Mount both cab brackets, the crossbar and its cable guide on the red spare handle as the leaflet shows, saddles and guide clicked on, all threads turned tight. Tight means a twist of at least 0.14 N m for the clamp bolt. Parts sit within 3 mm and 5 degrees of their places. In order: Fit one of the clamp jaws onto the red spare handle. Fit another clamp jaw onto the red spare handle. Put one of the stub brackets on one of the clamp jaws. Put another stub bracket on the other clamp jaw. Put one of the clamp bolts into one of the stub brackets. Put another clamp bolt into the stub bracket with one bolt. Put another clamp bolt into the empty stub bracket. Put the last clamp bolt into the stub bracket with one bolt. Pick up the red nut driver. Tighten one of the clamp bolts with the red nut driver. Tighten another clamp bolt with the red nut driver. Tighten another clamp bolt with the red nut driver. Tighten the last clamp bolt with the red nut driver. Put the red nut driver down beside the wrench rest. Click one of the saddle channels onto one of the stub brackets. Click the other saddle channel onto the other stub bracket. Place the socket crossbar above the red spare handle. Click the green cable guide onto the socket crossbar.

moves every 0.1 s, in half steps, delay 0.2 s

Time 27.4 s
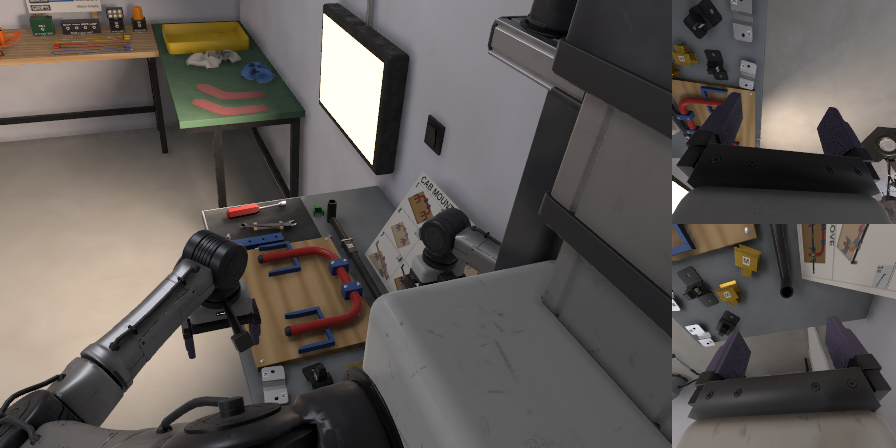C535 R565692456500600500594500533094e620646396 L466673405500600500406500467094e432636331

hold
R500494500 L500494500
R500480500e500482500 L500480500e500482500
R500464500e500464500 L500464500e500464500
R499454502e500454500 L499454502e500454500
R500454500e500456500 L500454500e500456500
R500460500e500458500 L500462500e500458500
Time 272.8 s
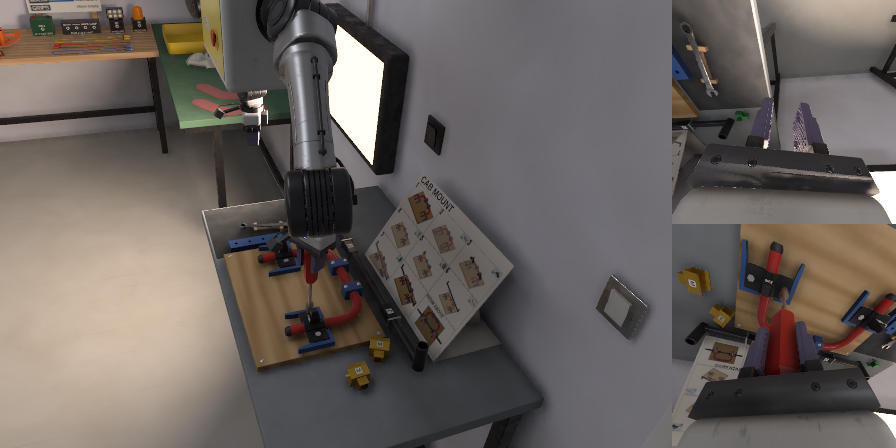C535 R501698486501600499424501565029e504608417 L448697633500600499491501600028e407604686

R500502500
R500514500
R499524502
R499516502
R500506500
hold
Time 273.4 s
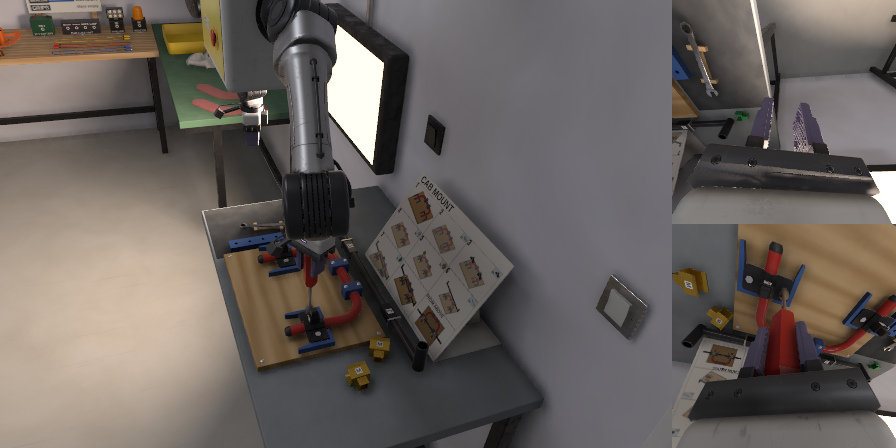C535 R501701486501600499424501565029e502610418 L448697633500600500491500600028e407604686

hold
R500498500500548500500e475502499
R501498498500596500500
R501500498500612500500e442504500
R501500498500614500500
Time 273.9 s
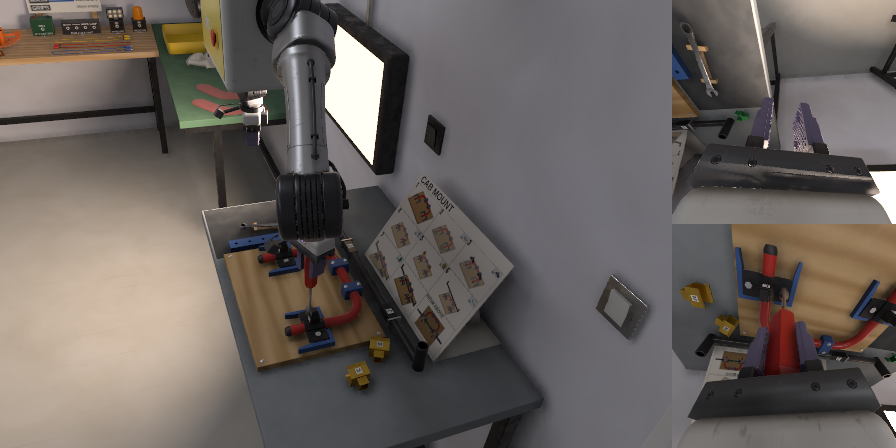C535 R501701486500600500460501591029e498610418 L448697633500600499491501600028e407604686

R498500499500614500500
R498500499500614500500e417510512
R498500499500614500500
R498500499500616500500e398516529
R500500500502616501500
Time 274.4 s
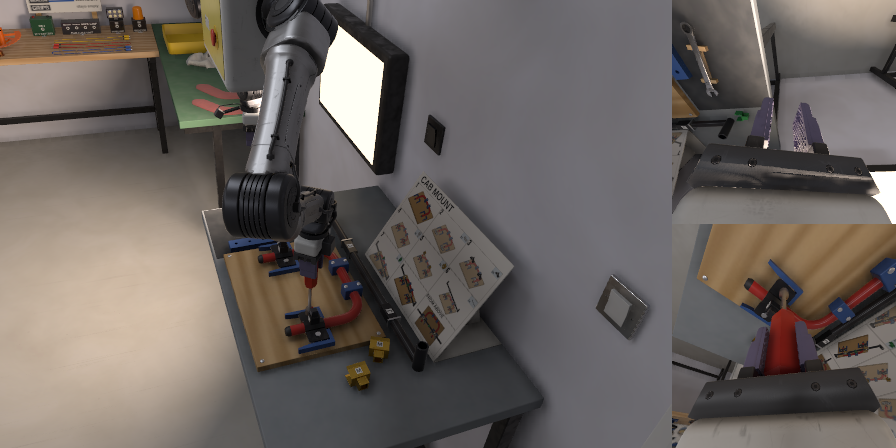C535 R501701486500600500552500586029e477613420 L448697633500600499491501600028e407604686

R499500502502614501500e388520555
R497498501500614500500
R499500502500614500500
R499500502502614501500e397528594
R499500502502614501500
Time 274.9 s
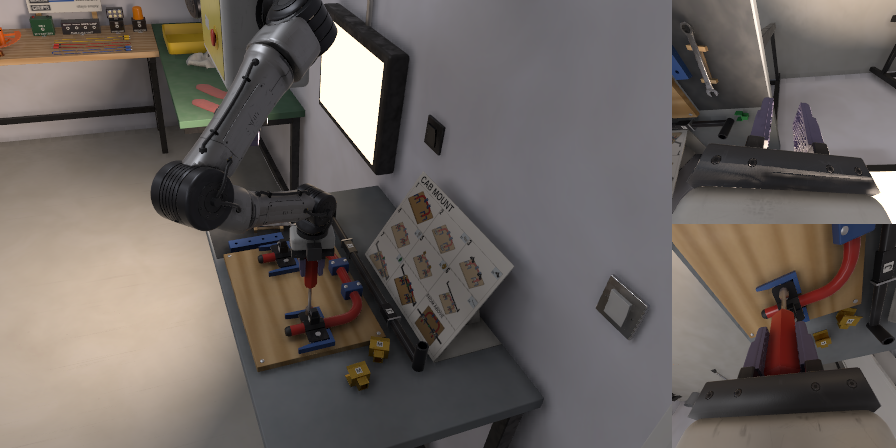C535 R501701486500600500600500495029e448618436 L448697633500600499491501600028e407604686

R499500502500614500500
R501500503500614500500
R503500503500614500500e444530637
R503500503501614498500
R503500503501614498500
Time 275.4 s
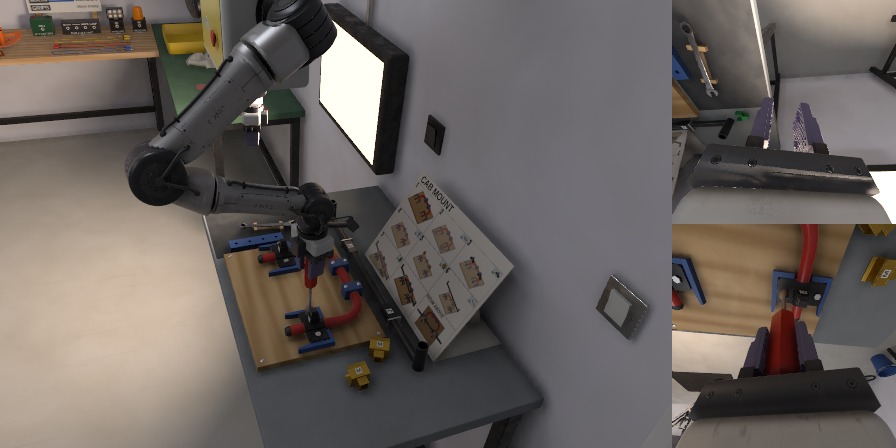C535 R501701486499600500543500410029e427626467 L448697633500600499491501600028e407604686

R503498503501606498500e488522615
R503486503501566498500e494506547
R504476501e495494496
R503482499503492499500
R502494501503472499500
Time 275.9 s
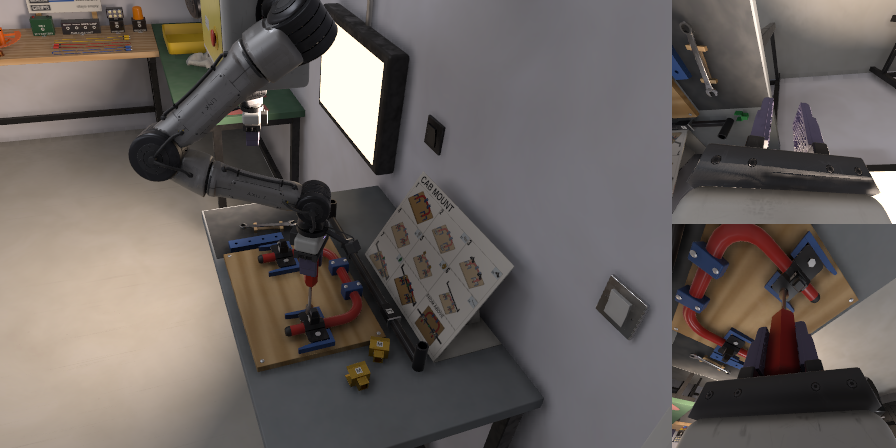C535 R501699486500600500472500404029e422629489 L448697633500600499491501600028e407604686

R500498500500438500500
R499498497500406500500
R499498497500390500500
R500500500500386500500
R500500500500388500500
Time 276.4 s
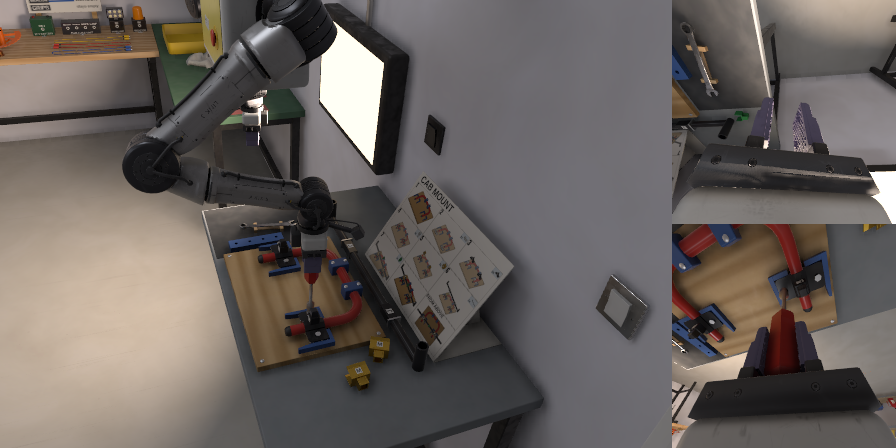C535 R501698486500600500545500411029e426624465 L448697633500600499491501600028e407604686

R501500498502388501500e576470381
R501498498502388501500
R500498500500388500500
R500500500500388500500
R502500501500388500500e612476426
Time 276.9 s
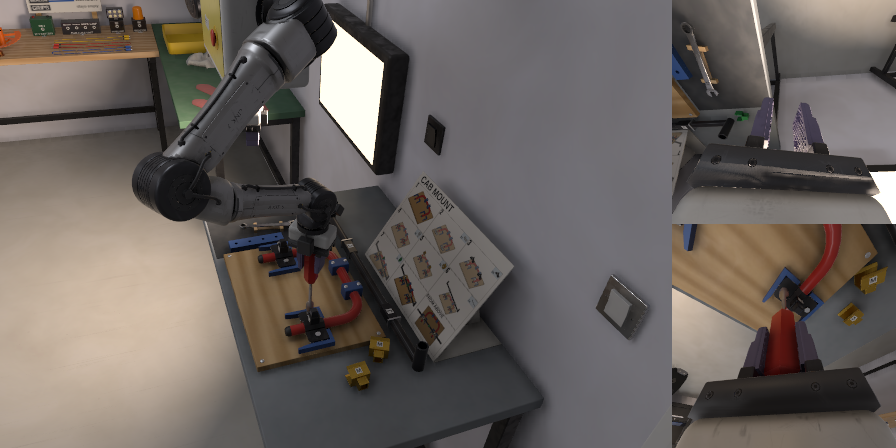C535 R501698486500600500599500484029e448617434 L448697633500600499491501600028e407604686

R503498499500388500500
R500498500500388500500
R501500498500390500500e604484466
R500500500500390500500
R499500502499388502500
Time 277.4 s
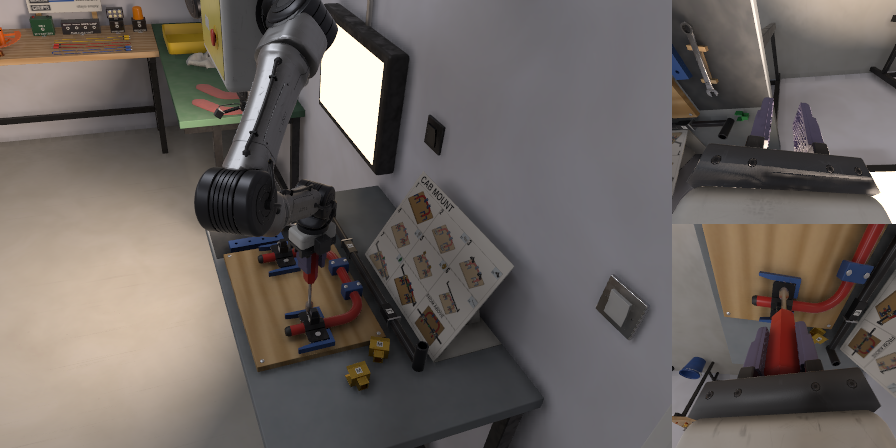C535 R501698486500600500563500578029e478611419 L448697633500600499491501600028e407604686

R502498501500388500500e576490491
R502498501502388501500
R498500499499388502500
R502500501500388500500
R499500502500396500500
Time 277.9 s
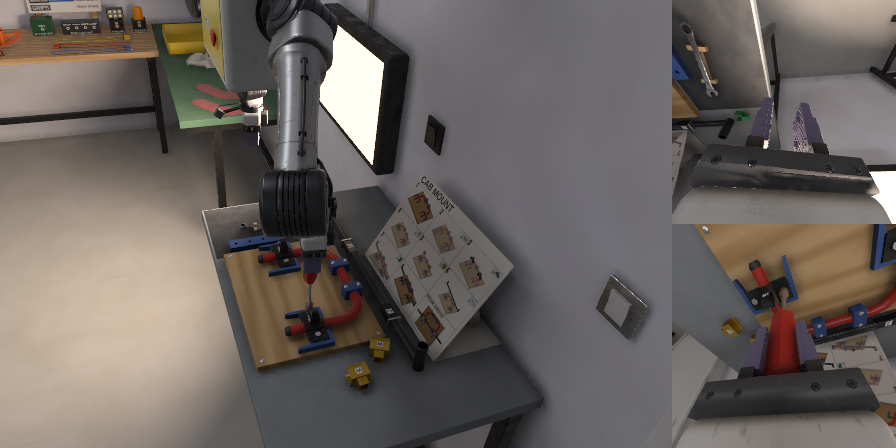C535 R501698486500600499464501593029e498608417 L448697633500600499491501600028e407604686

R500498500500434500500e519498501
hold
hold
hold
R500514500
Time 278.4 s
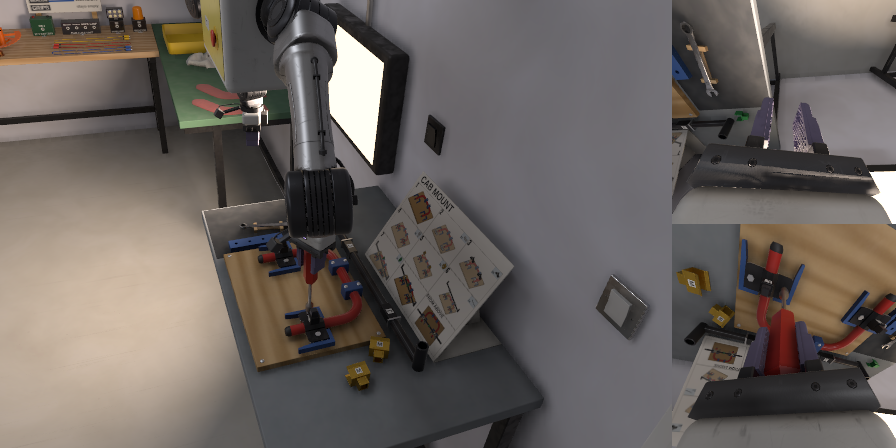C535 R501698486501600500424501564029e504608417 L448697633500600499491501600028e407604686

R499524502
R499518502
hold
R500500500
hold
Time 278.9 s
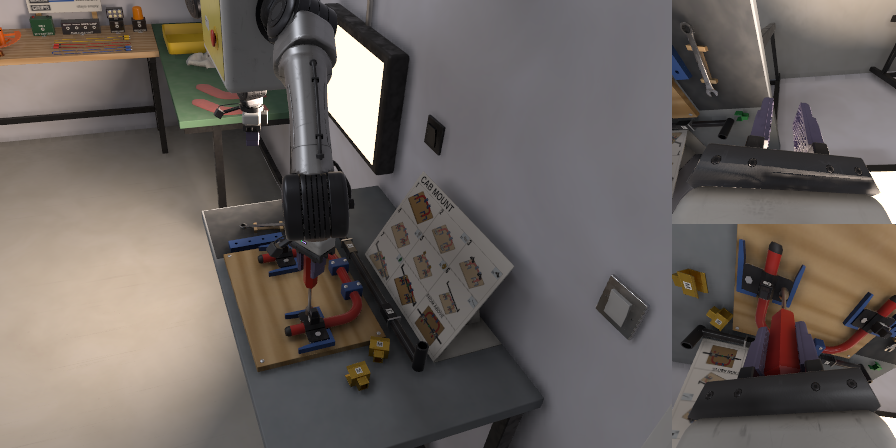C535 R501701486501600500424501565029e503610418 L448697633500600499491501600028e407604686

R500500500500508500500
R500500500500548500500
R500498500500590500500
R501498498500610500500e449502499
R501500498500614500500
R498500499500614500500e430506504
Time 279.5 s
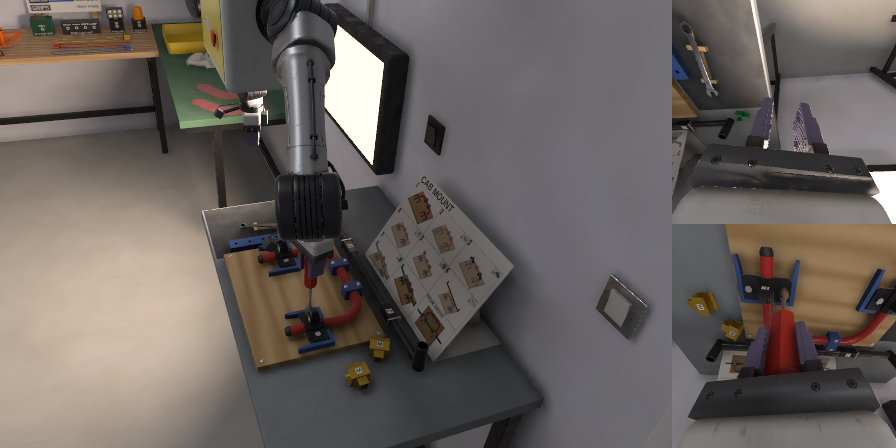C535 R501701486500600499469501595029e496611418 L448697633500600499491501600028e407604686

R498500499500616500500
R498500499500616500500e412510515
R498500499502614501500
R498500499502614501500e395516536
R499500502502614501500
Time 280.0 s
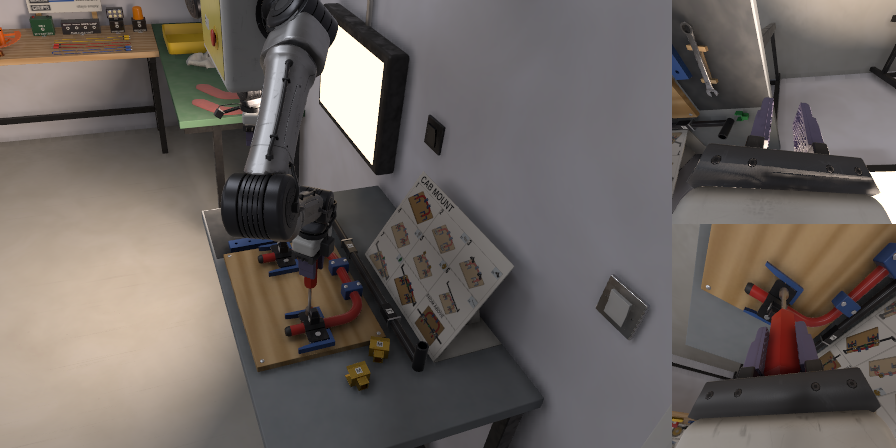C535 R501701486500600500569500572029e474613421 L448697633500600499491501600028e407604686

R499500502500614500500
R499500502500614500500e388526578
R499500502502614501500
R499500502502616501500
R499500502502614501500
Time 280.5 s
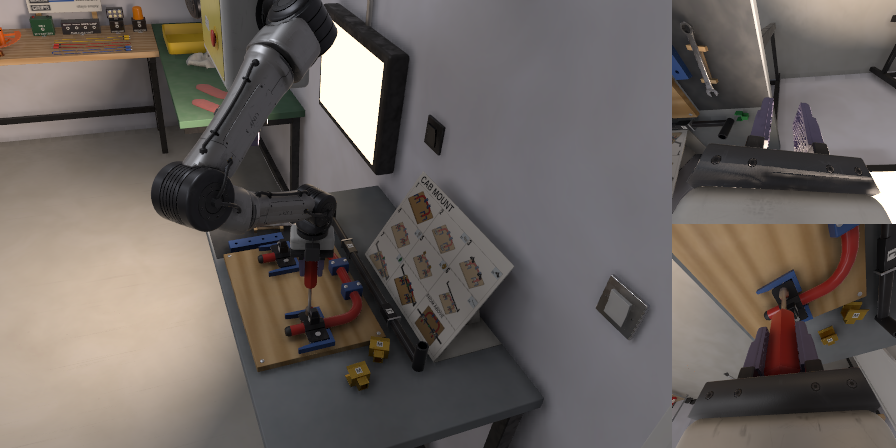C535 R501701486500600500599500484029e444619439 L448697633500600499491501600028e407604686

R501500504500614500500e422530627
R502500505500614500500
R503500503501614498500
R503500503503614499500
R503498503501606498500
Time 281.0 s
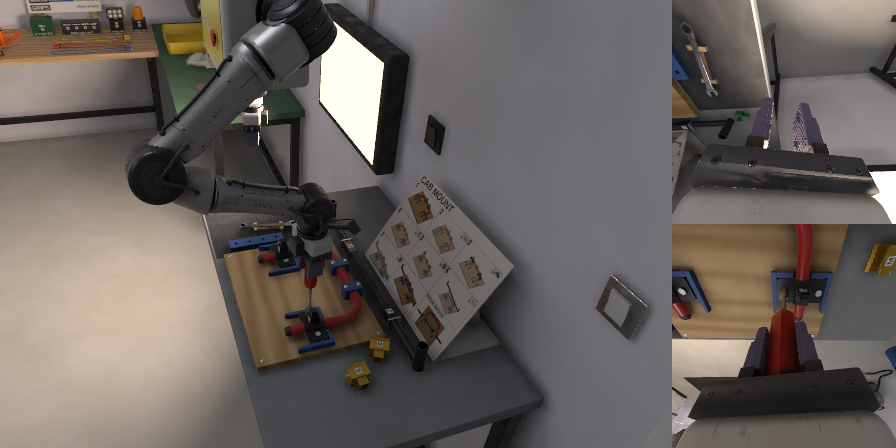C535 R500701486500600500522500403029e425627472 L448697633500600500491500600028e407604686

R503486503501566498500
R504476501
R504482501503492499500
R502494501500472500500
R500498500500438500500
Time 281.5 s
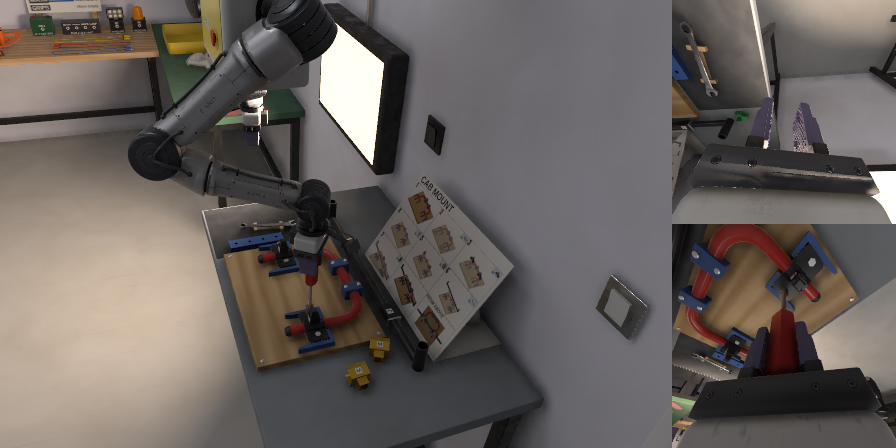C535 R501698486500600500474500403029e422629489 L448697633500600499491501600028e407604686

R501498498500406500500e516478387
R499498497500390500500
R500500500502386501500
R498500499502388501500
R499500497500388500500e572470379
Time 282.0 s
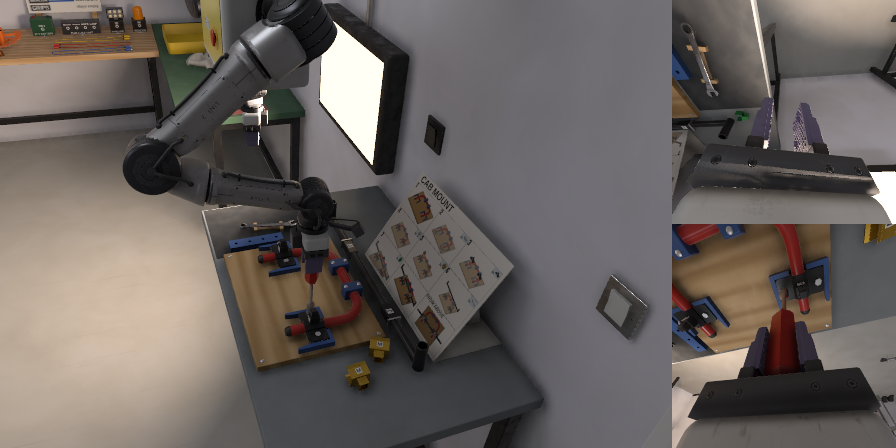C535 R501698486500600500554500416029e429624460 L448697633500600499491501600028e407604686

R501498498500388500500
R502498501500388500500
R503498499500388500500e604474408
R500500500502388501500
R500500500502390501500
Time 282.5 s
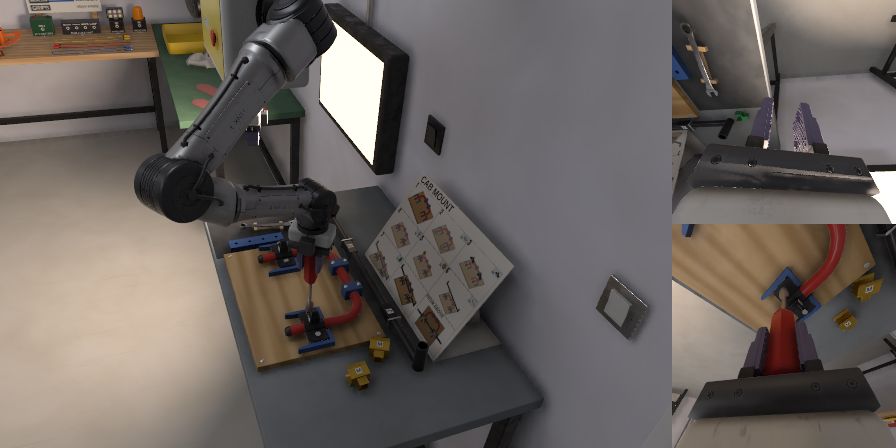C535 R501698486500600500600500505029e453616431 L448697633500600499491501600028e407604686

R503500499500388500500e610478449
R502500501500388500500
R500498500500390500500
R500498500500388500500e590488482
R500498500500388500500
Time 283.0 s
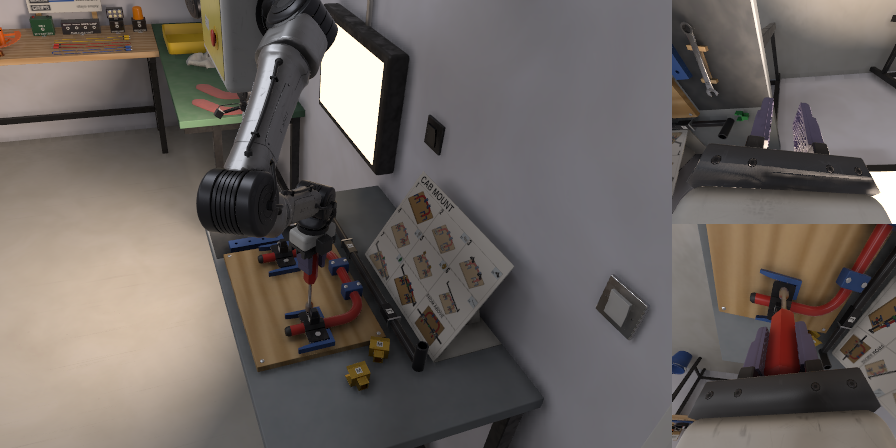C535 R501698486500600500546500589029e482610418 L448697633500600499491501600028e407604686

R499500502500388500500
R502500501500388500500
R502500501499388502500e549496501
R500498500499396502500
R498498499500434500500
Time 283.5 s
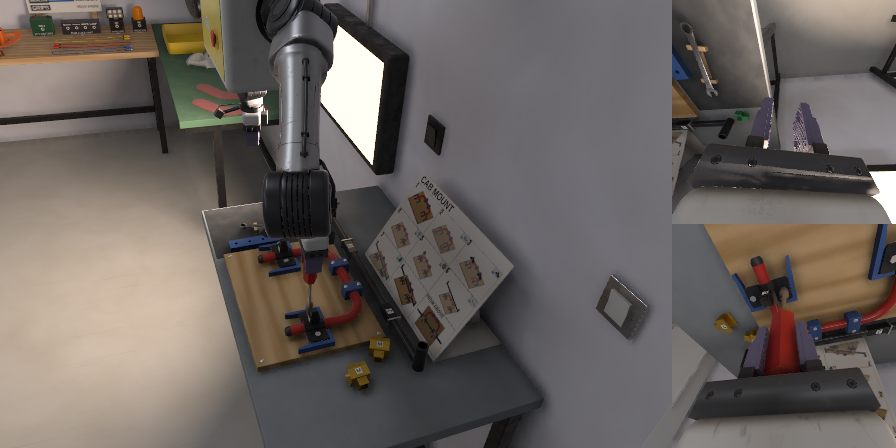C535 R501698486500600499445501584029e500609417 L448697633500600499491501600028e407604686

R500500500
hold
hold
R500512500
R499524502
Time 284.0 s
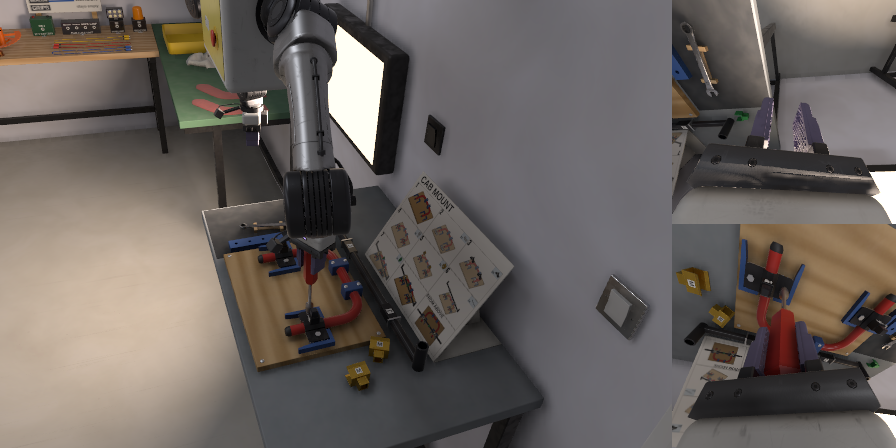C535 R501698486501600500424501565029e503608417 L448697633500600499491501600028e407604686

R499518502
hold
hold
hold
hold
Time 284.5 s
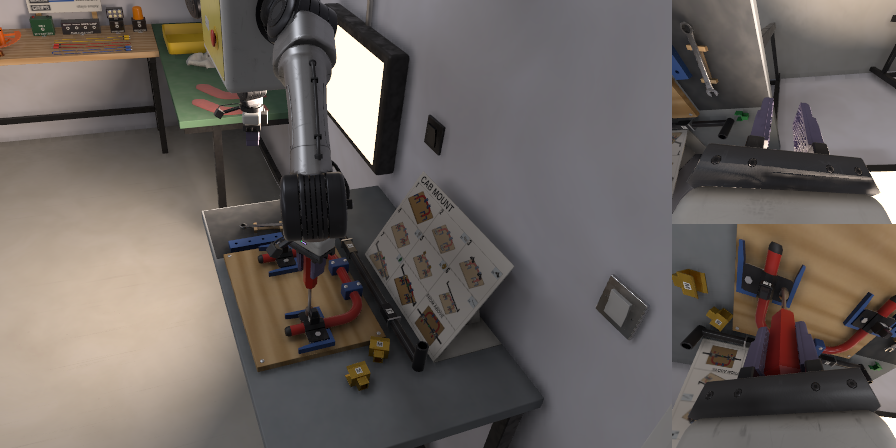C535 R501701486501600500424501565029e502610418 L448697633500600499491501600028e407604686

R500500500500546500500
R500500500500594500500
R500500500500614500500e444506501
R500500500500616500500
R498500499502614501500e428506506
R498500499502614501500
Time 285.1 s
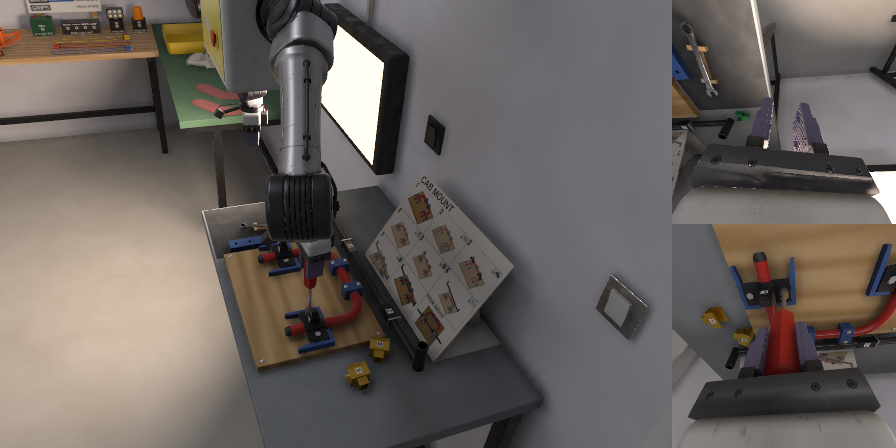C535 R501701486500600499491501600029e492611418 L448697633500600499491501600028e407604686

R498498499502614501500
R497498501501614503500e402514528
R497500501501614503500
R497500501500616500500
R497500501500616500500e386522567
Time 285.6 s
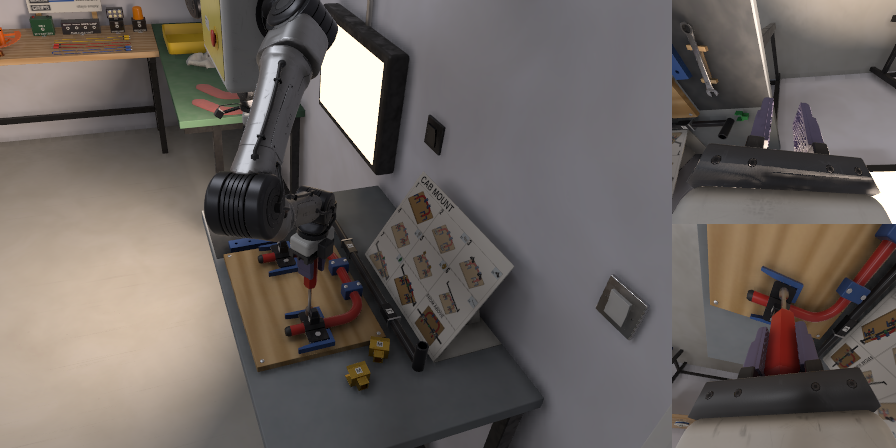C535 R501701486500600500576500565029e467615424 L448697633500600499491501600028e407604686

R499500502502614501500
R499500502502614501500
R499500504502614501500e403530607
R501500504500614500500
R501500504500614500500
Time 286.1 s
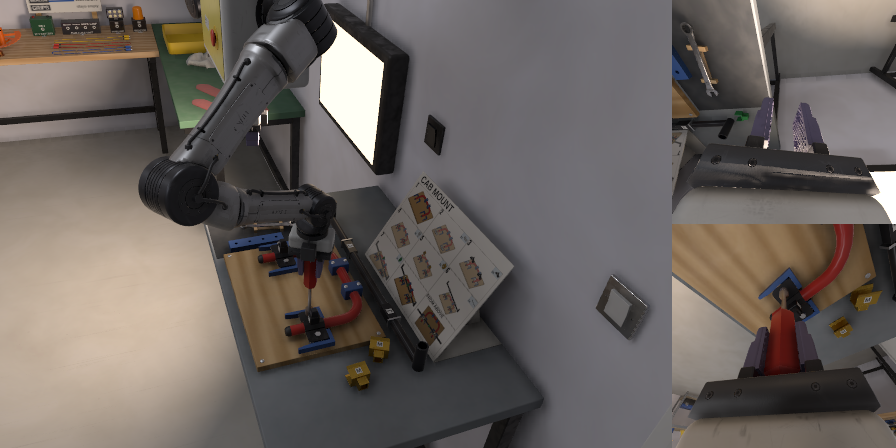C535 R501701486500600500589500454029e438621446 L448697633500600499491501600028e407604686

R501500503503614499500
R503500503503614499500
R505500504501614498500e472530647
R505498504501606498500e485522622
R503488503501566498500e493504549
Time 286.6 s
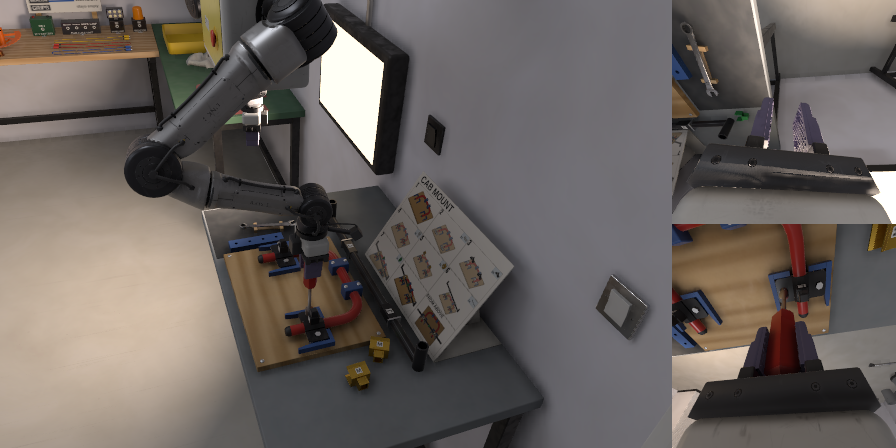C535 R500701486499600500512500401029e424629481 L448697633500600499491501600028e407604686

R504476501e496494494
R504480501503492499500e496492475
R499494502503474499500e500490464
R500500500500440500500
R501500498500406500500
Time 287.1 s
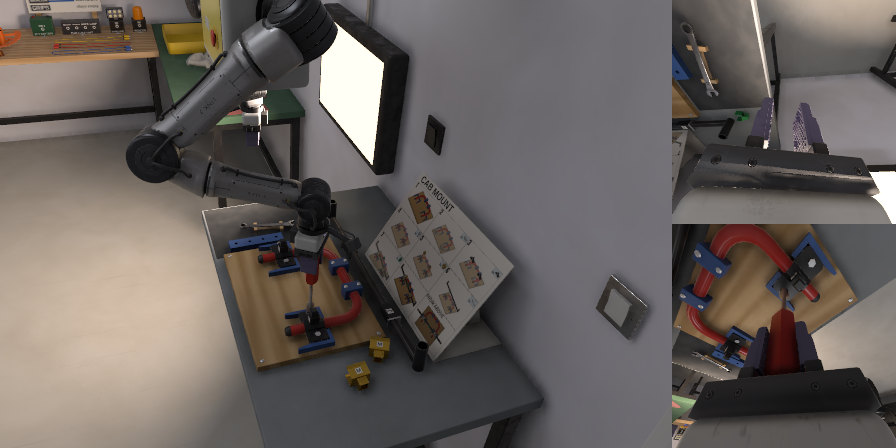C535 R501698487500600501478501403029e422628484 L448697633500600499491501600028e407604686

R501498498500390500500
R499498497500388500500
R500500500500386500500
R500500500500386500500
R500500500502388501500
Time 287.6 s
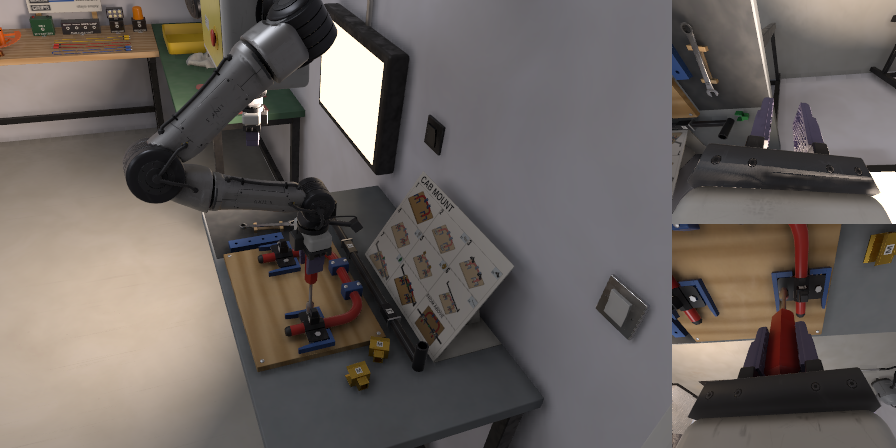C535 R501698486500600500562500422029e434621450 L448697633500600499491501600028e407604686

R501498498502388501500e597472403
R501498498500388500500
R502498501500388500500
R502500501500390500500
R503500499500390500500e608480456
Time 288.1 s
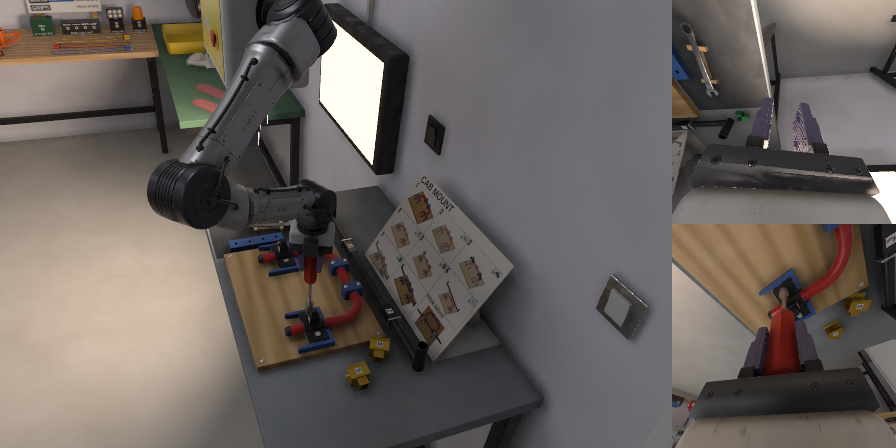C535 R501698486500600500596500526029e461614425 L448697633500600499491501600028e407604686

R500500500500388500500
R500498500500388500500
R502498501500390500500e586490485
R500498500499388502500
R499500502499388502500
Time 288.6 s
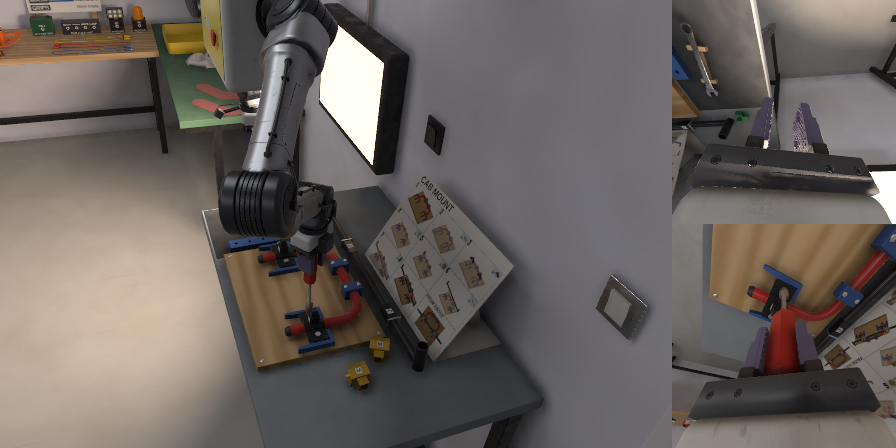C535 R501698486501600499526500597029e488610417 L448697633500600499491501600028e407604686

R502500501502388501500e552494502
R500500500502388501500
R497500501500396500500
R500498500500434500500
R500498500
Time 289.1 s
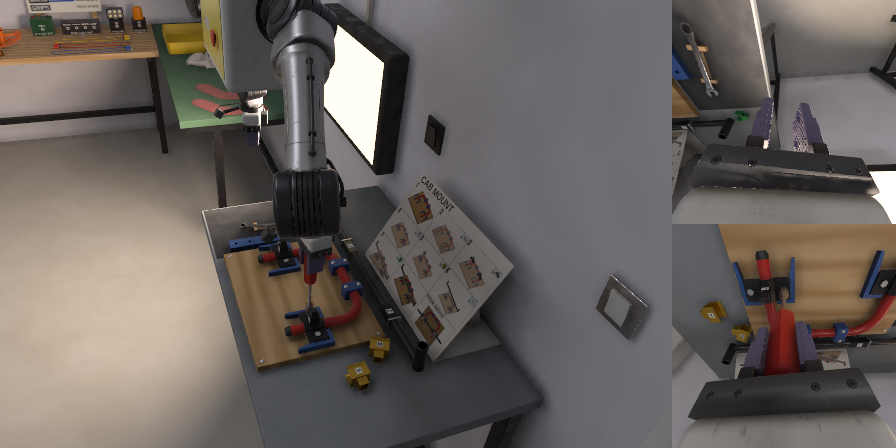C535 R501698486500600500437500578029e503608417 L448697633500600499491501600028e407604686

hold
hold
R500514500500500500500
R500524500
R500518500
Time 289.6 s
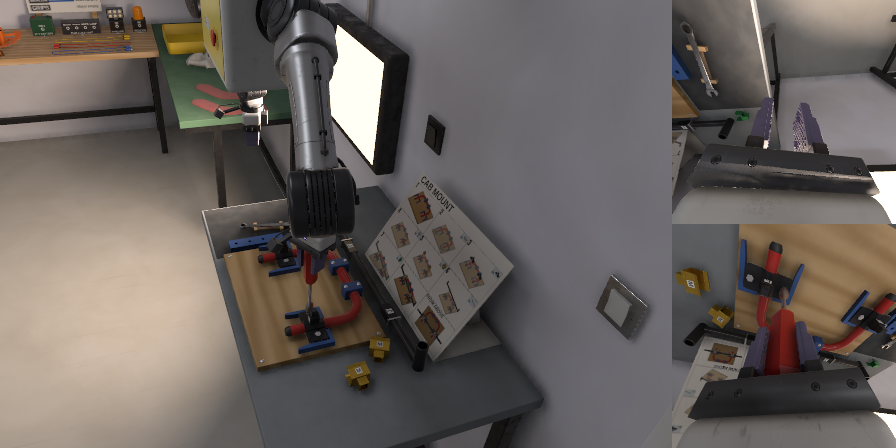C535 R501698486500600500424500565029e504609418 L448697633500600499491501600028e407604686

hold
hold
hold
R500498500500548500500
R500498500500596500500
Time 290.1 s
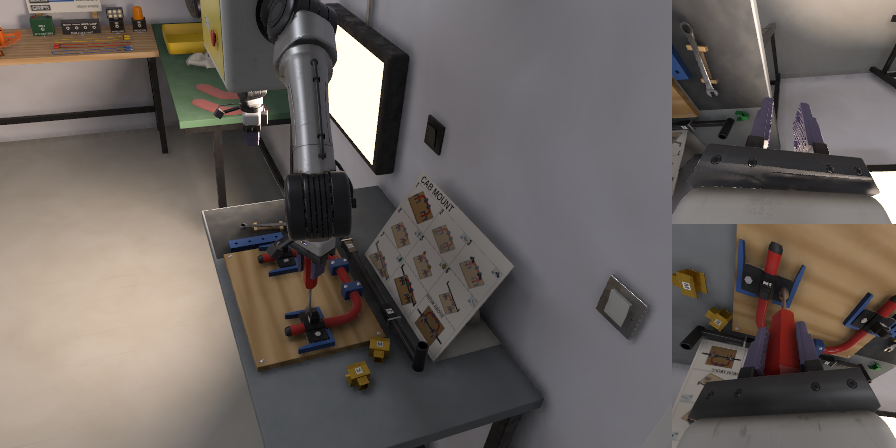C535 R501702486500600500426500567029e503610418 L448697633500600499491501600028e407604686

R498500499500614500500e445506499
R498500499500614500500
R498500499500614500500e430508504
R498500499499616502500
R497500501501614503500e415510516
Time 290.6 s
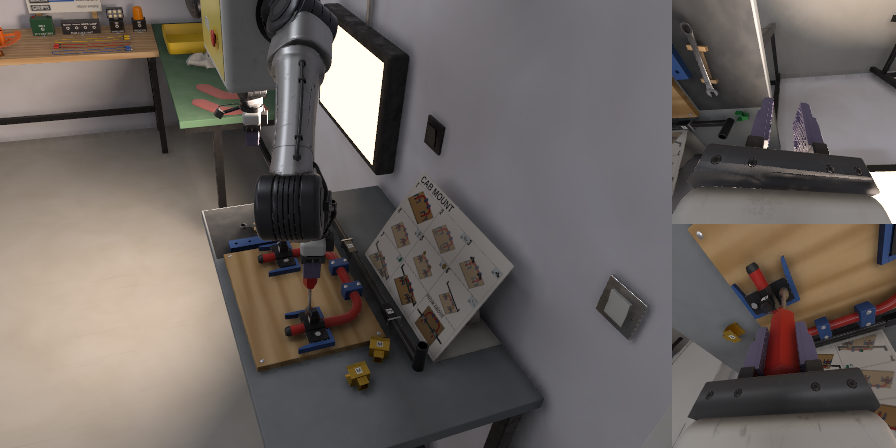C535 R501702486500600499522500597029e489612418 L448697633500600499491501600028e407604686

R497500501502614501500
R497500501500614500500
R497500501502616501500e392518546
R497500501502616501500
R497500501502616501500e386522573
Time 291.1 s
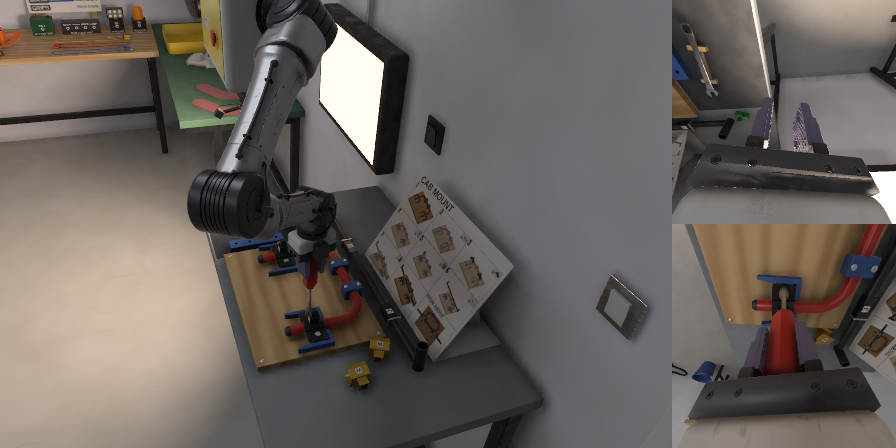C535 R501702486500600499593500537029e464615425 L448697633500600499491501600028e407604686

R499500504502614501500
R499500504502614501500
R501500504502614501500e409530614
R501500504502614501500
R502500505501614498500
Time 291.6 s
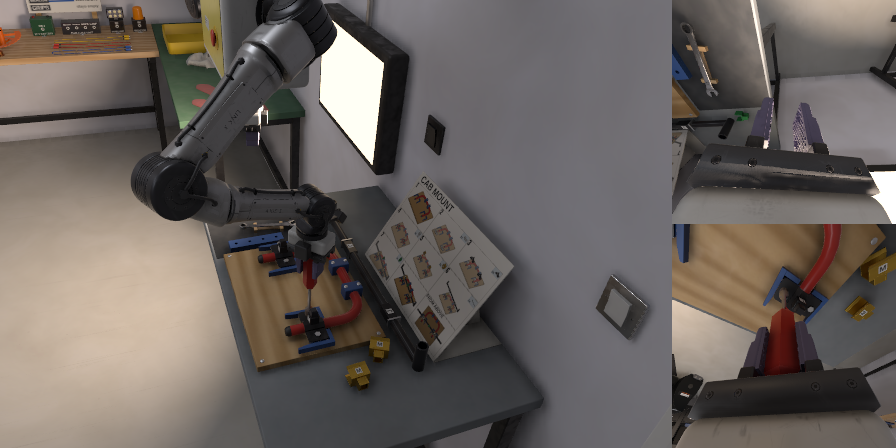C535 R500702486499600500570500428029e435622449 L448697633500600499491501600028e407604686

R503500503501616498500
R505500504503614499500
R505498504503606499500
R503488503501566498500
R503478503
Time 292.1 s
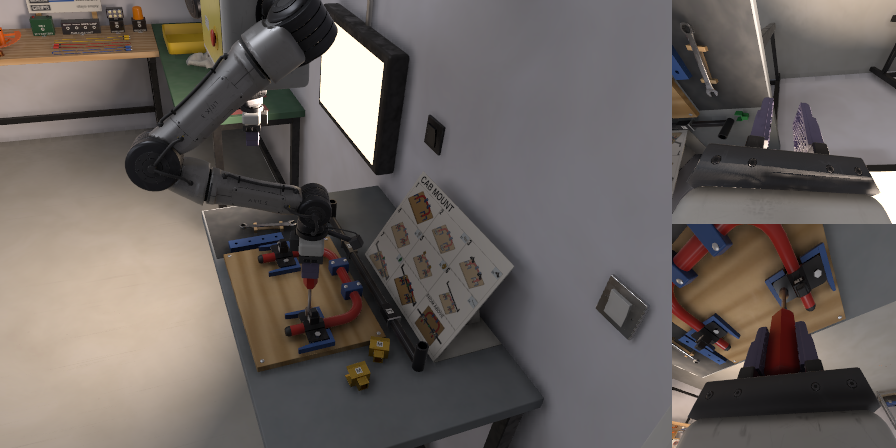C535 R500702486499600500482500402029e423629485 L448697633500600500491500600028e407604686

R504480501503492499500
R502492501501474498500
R499500502500438500500
R500500500500406500500
R501498496500390500500e534474367
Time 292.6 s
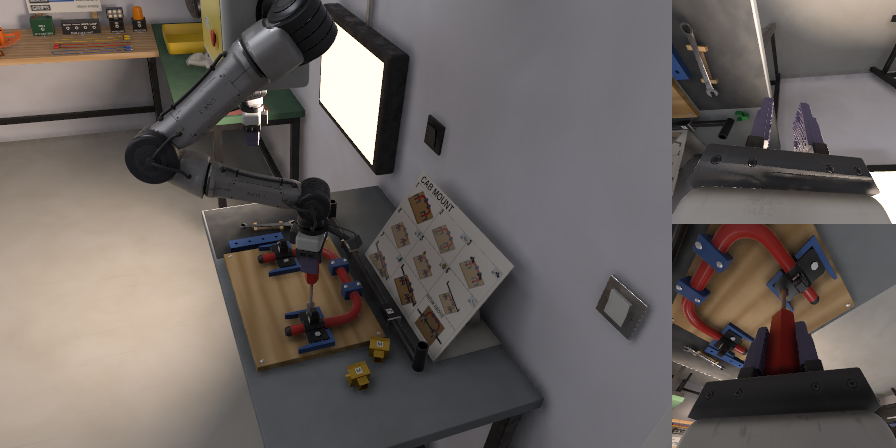C535 R501699487500600500504500400029e423628480 L448697633500600500491500600028e407604686

R501498498500388500500
R499500502502386501500
R498500499502386501500
R501500498500388500500e587472391
R500498500500388500500
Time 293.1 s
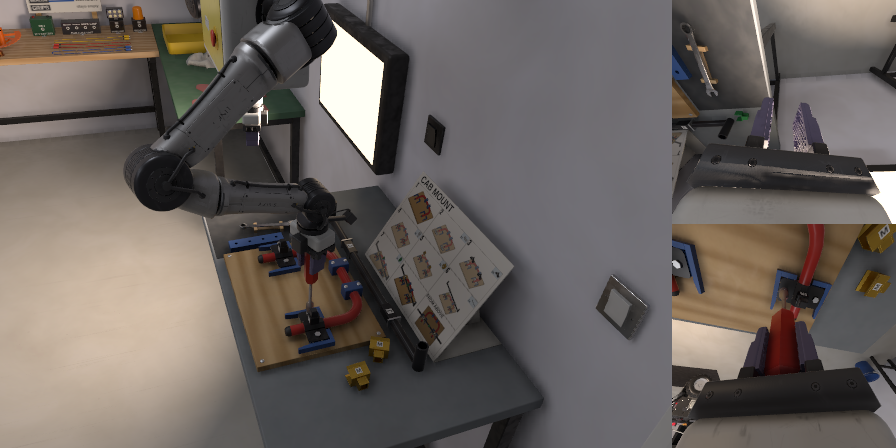C535 R501698486500600500584500445029e438620445 L448697633500600499491501600028e407604686

R502498501500388500500
R503498499500388500500
R503500499500390500500e609478440
R500500500502390501500
R500500500502390501500
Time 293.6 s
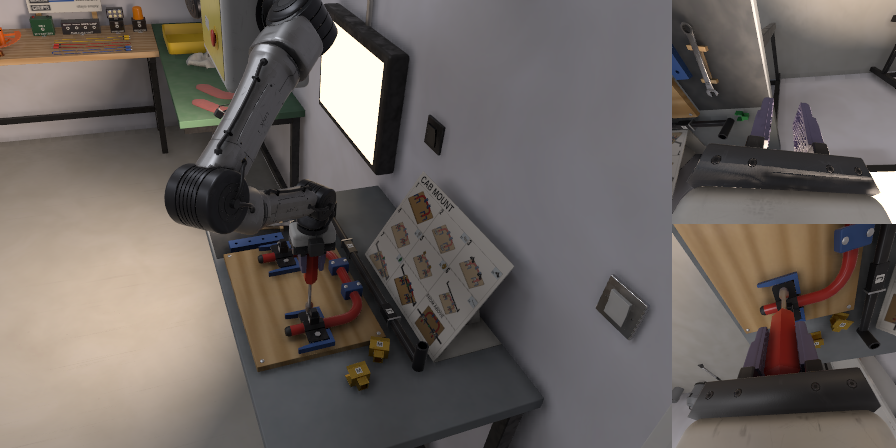C535 R501698486500600500584500554029e466613423 L448697633500600499491501600028e407604686

R503498499500388500500e596486476
R502498501500388500500
R499500502500388500500
R502500501500388500500
R500500500500390500500e555496501
